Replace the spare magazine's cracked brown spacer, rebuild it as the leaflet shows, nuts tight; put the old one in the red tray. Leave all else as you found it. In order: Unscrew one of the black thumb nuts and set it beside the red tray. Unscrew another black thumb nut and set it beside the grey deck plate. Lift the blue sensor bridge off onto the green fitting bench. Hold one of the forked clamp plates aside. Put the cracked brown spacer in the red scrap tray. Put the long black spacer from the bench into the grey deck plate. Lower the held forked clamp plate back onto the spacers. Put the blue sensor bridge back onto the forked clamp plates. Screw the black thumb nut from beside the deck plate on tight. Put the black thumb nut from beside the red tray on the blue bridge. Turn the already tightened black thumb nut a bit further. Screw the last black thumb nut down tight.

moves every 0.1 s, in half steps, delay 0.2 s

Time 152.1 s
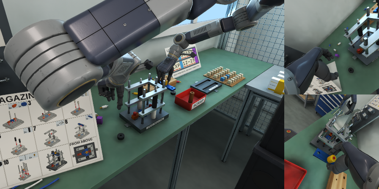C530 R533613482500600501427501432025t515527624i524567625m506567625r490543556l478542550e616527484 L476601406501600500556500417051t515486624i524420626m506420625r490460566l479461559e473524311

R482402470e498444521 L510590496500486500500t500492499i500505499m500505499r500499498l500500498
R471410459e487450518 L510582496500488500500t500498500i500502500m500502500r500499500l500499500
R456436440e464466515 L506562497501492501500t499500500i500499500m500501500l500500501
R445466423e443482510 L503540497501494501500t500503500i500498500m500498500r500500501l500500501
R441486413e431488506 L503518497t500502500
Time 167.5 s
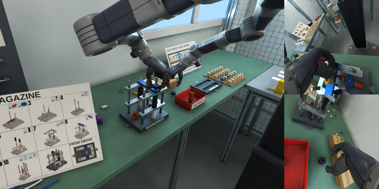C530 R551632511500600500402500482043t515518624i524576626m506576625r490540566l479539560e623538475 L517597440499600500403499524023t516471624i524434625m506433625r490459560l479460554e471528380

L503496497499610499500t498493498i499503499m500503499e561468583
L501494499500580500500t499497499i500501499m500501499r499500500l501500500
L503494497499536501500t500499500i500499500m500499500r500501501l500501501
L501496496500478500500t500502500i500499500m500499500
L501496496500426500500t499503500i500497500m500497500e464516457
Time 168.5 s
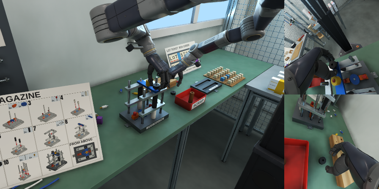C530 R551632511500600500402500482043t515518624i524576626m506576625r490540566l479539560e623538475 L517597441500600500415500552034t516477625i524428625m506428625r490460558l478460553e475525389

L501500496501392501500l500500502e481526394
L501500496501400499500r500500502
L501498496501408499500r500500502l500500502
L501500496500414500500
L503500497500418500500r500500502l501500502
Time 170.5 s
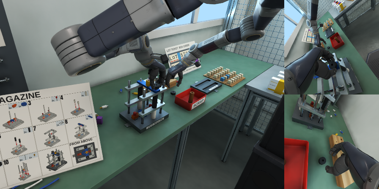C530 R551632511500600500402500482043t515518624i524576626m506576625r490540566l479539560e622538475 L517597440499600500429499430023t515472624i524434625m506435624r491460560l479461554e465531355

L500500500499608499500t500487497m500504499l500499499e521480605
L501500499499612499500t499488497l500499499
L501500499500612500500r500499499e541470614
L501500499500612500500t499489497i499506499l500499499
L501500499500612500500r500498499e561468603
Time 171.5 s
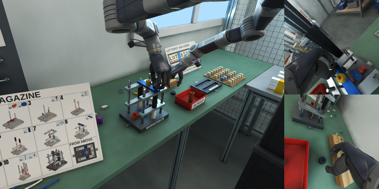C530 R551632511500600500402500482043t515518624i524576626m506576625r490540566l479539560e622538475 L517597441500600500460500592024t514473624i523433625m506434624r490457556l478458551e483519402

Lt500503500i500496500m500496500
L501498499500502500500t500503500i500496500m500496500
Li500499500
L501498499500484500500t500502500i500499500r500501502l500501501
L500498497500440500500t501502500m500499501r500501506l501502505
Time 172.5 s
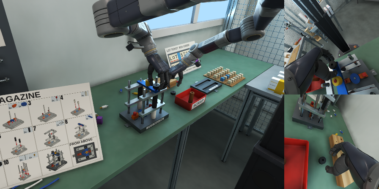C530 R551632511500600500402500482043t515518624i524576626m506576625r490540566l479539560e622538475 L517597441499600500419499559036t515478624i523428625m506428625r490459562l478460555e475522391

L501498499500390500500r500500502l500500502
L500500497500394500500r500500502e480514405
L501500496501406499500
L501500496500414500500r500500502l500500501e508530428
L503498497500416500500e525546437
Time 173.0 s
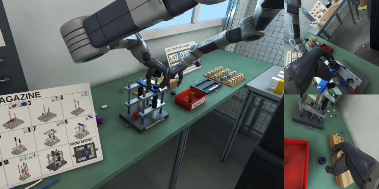C530 R551632511500600500402500482043t515518624i524576626m506576625r490540566l479539560e623538475 L517597441499600499408499460036t515479624i523428625m506428625r491459565l478460558e465529363

L503498497501418501500l501501501
L503500497501420501500t500497500i500503500m500504500
L501500499500416500500t500496500i500504500m500505500
L499500499500410500500i500504500m500505500
L499500499500430503500t500497500i500504500
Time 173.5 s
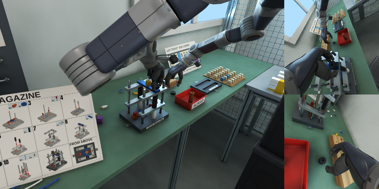C530 R551632511500600500402500482043t515518624i524576626m506576625r490540566l479539560e622538475 L518597440500600500464500407035t515478624i523428625m506428625r491459566l479461559e473541346

L500500497499466501500t501496499i500501500m500502499r500500499
L499502496499514501500t502483496i499507498m500507497r499500497l500499498
L499504496499560501500t503470489i498513496m500514494l500500497
L499504496499582501500t503467487i498515495m500516493r500500497
L499502496499586501500m499516494r500500497l501499498
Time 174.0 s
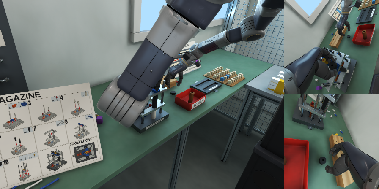C530 R551632511500600500402500482043t515518624i524576626m506576625r490540566l479539560e622538475 L518597441500600500506500400026t515474624i523433625m506434625r490460566l479461559e488554342

L499502499500584500500t501471489m499516494r500500497l501499498e421410557
L499502499499582499500t500474491i499513497m499515495r500500497l501499498
L497500497500580500500t499478492i499510497m500511496r500500497l500500498
L499502499500582500500t497484495i500507498m501508497l500500498
L499502499500592500500t496490497i500504499m501506498r500499497l500500498
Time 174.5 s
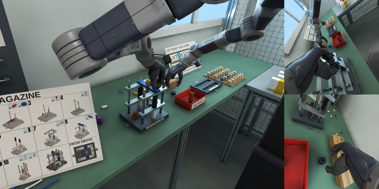C530 R551632511500600500402500482043t515518624i524576626m506576625r490540566l479539560e622538475 L518597440500600500434500425022t517472624i523435624m505435625r490460561l479460555e465531354

L499500499500604500500t495494499i500502500m501504499l500499498
L499502499499610499500t496495499m500504499r500499498e527482608
L499502499499612499500t497492498i499503499m500506498r500499498
L499500499500612500500t498491498l500499499e548470613
L500500500500610500500t498489498i499505499m500508498r499499499
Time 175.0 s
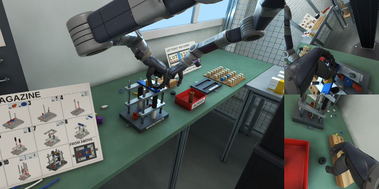C530 R551632511500600500402500482043t515518624i524576626m506576625r490540566l479539560e622538475 L517597440500600500400500506024t515473624i524434625m507433625r490459557l479459552e468526375

L501502499500610500500t499486496i499507498m499510497r499499499e562470596
L500500497499608501500t499487496i499506498m499509497
L500500497499576501500t500494499i500502500m500503499
Lt500501500i500499500m501499500r501501500
L500500497500474500500t500502500i500497500m501498500
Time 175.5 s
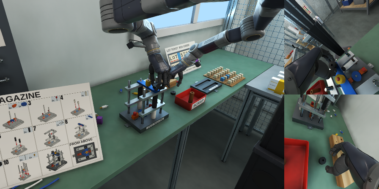C530 R551632511500600500402500482043t515518624i524576626m506576625r490540566l479539560e622538475 L517597440500600501454499589023t515472624i524435625m506434625r490458556l478458551e482519401

L500500497500422500500t499503500i500496500m500497500e464516457
L500500497500396500500t500504500i500496500m500497500
L499500496500392500500t500503500m500497500e445526414
L500500494501392499500r500501502l500501502
L501498496501392499500t500502500r500501504l501503503e455528396
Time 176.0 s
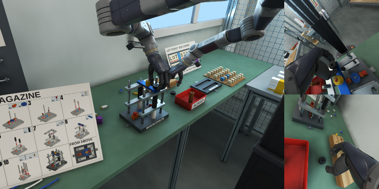C530 R551632511500600500402500482043t515518624i524576626m506576625r490540566l479539560e622538475 L517597441499600500426499567031t515475624i524430625m507430625r491458556l478458551e477522394

L503496497501392499500i500499500r499501507l501502505
L501498496500392500500l500501503e476518398
L500498497500398500500l500500502
L501500496500410500500r500500502l500500502e498520426
L501500496501416499500r500500502e514536434
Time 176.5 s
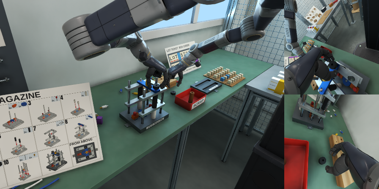C530 R551632511500600500402500482043t515518624i524576626m506576625r490540566l479539560e623538475 L517597441499600500405499470036t515478624i524428625m507428625r490460562l479461555e466528366

L503500497501418499500r500500502
L503500497500420500500r500500502l500500502e546562450
L501500499499418501500t500496500i500504500m499505500l501500502
L500498500500412503500
L499498499500418503500t500496500m500505500
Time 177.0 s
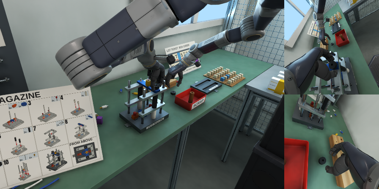C530 R551632511500600500402500482043t515518624i524576626m506576625r490540566l479539560e622538475 L517597440501600500457500410036t515478624i524428625m507428625r490460565l478461558e471539348

L499500496501450501500t500497500i500503500l500500501
L500502497t501491498i499503499m500504498r500500499l500500499
L500502497499498501500t503477493i498510498m499510496r500500497l500500498
Lt503473491i498510497m499511495
L500502497499510501500t504469488i499512496m499512495r500500497l501500497
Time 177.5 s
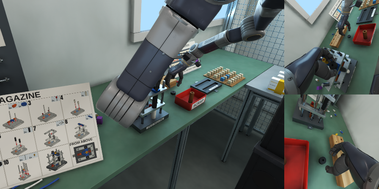C530 R551632511500600500402500482043t515518624i524576626m506576625r490540566l479539560e622538475 L517597441500600501511501401027t514475624i524433625m507434625r490460566l479461559e490555341

L500502497499544501500t504471489r500500497
L500502497497576500500t503472490i499513496m500512496l501499498
L501502499499586499500t502475492i498512497m500511497r500500497l500500498
L501502496499582499500t502478493i498510498m500510497l500500498
L501502496500580500500t501483496i499507499m500507498r500499497l500500498e442420558
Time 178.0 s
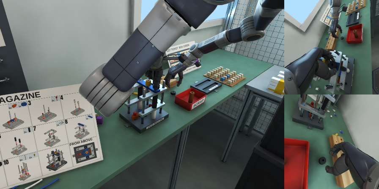C530 R551632511500600500402500482043t515518624i524576626m506576625r490540566l479539560e622538475 L517597440500600500480500402022t515472623i524434624m505436624r490460561l479460555e478546344

L500502497500580500500t500489497i500505499m501505498r500499497l500499498
L500502497500580500500t499492498i500504499m501503499l500499498
L500504497500586500500t499496499i500502500m501501500r500499498
L500502494499598499500t499496499r500498499l500499500
L500502494499606499500t499493498i500504499m500503499e522486601
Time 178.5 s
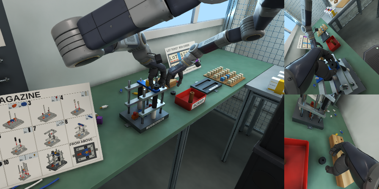C530 R551632511500600500402500482043t515518624i524576626m506576625r490540566l479539560e622538475 L517597441499600500418500443024t515473624i524434625m506435625r490459557l479460552e464528359

L501504496499610501500t499491498i499506498m500505498l500499500
L500502494499610501500t500490498e543474611
L500502494499610501500t500487497i499507498m500506498
L499502496499610501500t500483495i499508498m500507498l500500499e561470600
L497500494499608501500r499499499
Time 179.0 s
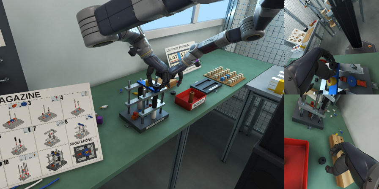C530 R551632511500600500402500482043t515518624i524576626m506576625r490540566l479539560e622538475 L518597441500600501407500537024t514473624i524434625m506435624r490457557l478458552e471524385

L497500494499592501500t500490498i499505499m500504499
L497502494499552501500t501499500i500501500m500501500r500501500l500500501
L497500494499502501500t501502500i500499500m500499500r501501501
L497500494500444500500t500503500i500497500m500497500e474508473
L497502494500404500500t500503500i500496500m500496500
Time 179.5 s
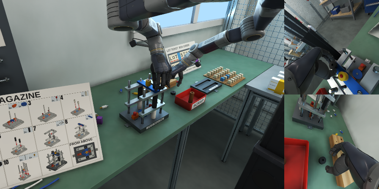C530 R551633511500600500402500482043t515518624i524576626m506576625r490540566l479539560e622538475 L518597441500600500467500594024t514473624i524434625m506435625r490457556l478458551e484518403

L499500496500392500500t501503500i500496500e443526421
L500498497500390500500i500499500
L500498497500390500500e452528399
L503498497503390500500m500499500
L501498496503390500500i500499500m500498500r500501502l500500501e469520393
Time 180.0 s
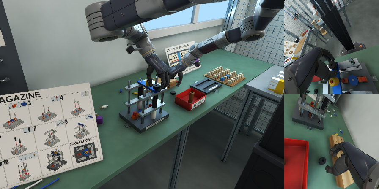C530 R551632511500600500402500482043t515518624i524576626m506576625r490540566l479539560e623538475 L517597440499600499409500541033t514478624i524429625m506430625r491458557l478458552e472524386

L500498497501396499500
L500500497501408499500r499500504l501502504
L501500496500416500500i500499500m500499500r499500504l501501503e505526434
L503498497500418500500r499500504l500500503
L503498497500420500500r500500503l500500502e533550445
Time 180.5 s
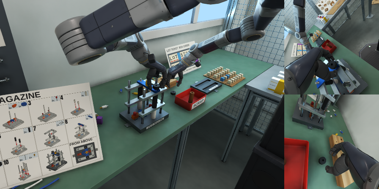C530 R551632511500600500402500482043t515518624i524576626m506576625r490540566l479539560e622538475 L517597440499600500416499446035t515478624i524429625m506429625r491459559l478459553e465529360

L503500497500420500500t500497500i500502500m500503500r500501504l501502504
L501500499500414500500t500496500i500504500m500504500l501502503
L500500497501410501500t500496500m500504500
L499498499500428503500t500496500i500504500m500504500
L499500499499462501500t501496500i500501500m500502500
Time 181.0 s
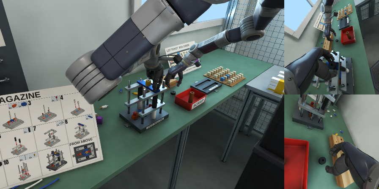C530 R551632511500600500402500482043t515518624i524576626m506576625r490540566l479539560e622538475 L518597440501600500478500402032t515476624i524430625m506430625r490459565l479461559e477545344

L497502497499508501500t502481495i499508498m499509497r500500498l500499498
L499504496499556501500t504467487i498514495m499515493r500500497l501500497
L499504496499582501500t504467486i498515495m499515493
L499502496500584500500t502470488i498514496m500515494r500500497l501499497
L500502497500580500500t501473490i498513496m500514495r500500497l501500498
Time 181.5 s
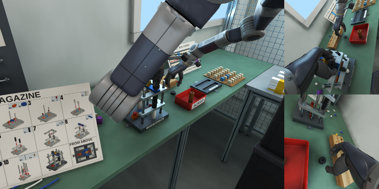C530 R551632511500600500402500482043t515518624i524576626m506576625r490540566l479539560e622538475 L518597440500600500492500400023t516472624i524434624m506434624r490459564l479461558e483550343

L500502497500580500500t499477492i498512497m500512496l500500498e444422563
L499502499500578500500t498481494i499509498m500510497r500500497l500500498
L499500499500578500500t497486496i499507499m500508498l500500498
L499502499500586500500t496489497i500505499m501506499r500499497l500499498
L500502497499600499500t496492498i500504499m501505499l500499498
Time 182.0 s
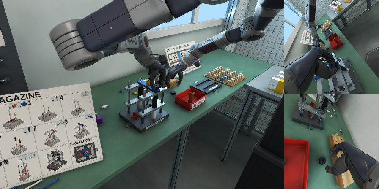C530 R551632511500600500402500482043t515518624i524576626m506576625r490540566l479539560e622538475 L517597440499600500425499433023t517471624i523434625m506434625r490460560l479461554e464528357

L500502497499608499500t496494498i500503499m500504499r500499498e525484604
L499502499499612499500m500504499r500499498l500499499
L499502499500612500500m500505498l500499499e546474614
L501500499500610500500t499489497i499505499m500507498r499499499
L500500497500610500500t500482495i499508498m500510496e561472597
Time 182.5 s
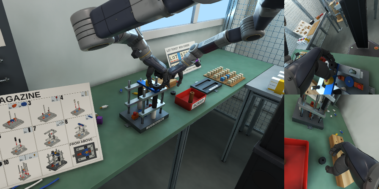C530 R551632511500600500402500482043t515518624i524576626m506576625r490540566l479539560e622538475 L517597440500600500402500521025t514472624i524434625m506433625r490459557l478459552e469525380

L500500497500612500500t500478493i498510497m500512496r500499500
L501500499499588501500t500489497i499504499m500506498
L501500496499544501500t500501500i500499500m500499500r501500500
L501500496500516500500t500502500i500498500m500498500r500501500
Lt499503500i500497500m500497500
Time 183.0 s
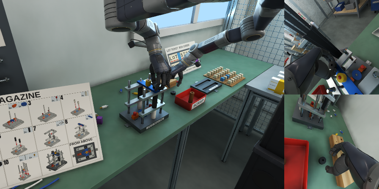C530 R551633511500600500402500482043t515518624i524576626m506576625r490540566l479539560e622538475 L517597441500600500462500593023t515472624i524435625m507433625r490457556l478458551e484518402

Lt499503500i500496500m500496500
hold
Lt500502500r500500501l500500501
Lt500502500i500498500r500500503l500501504
L500498497500492500500r500501504l501503504e497494500
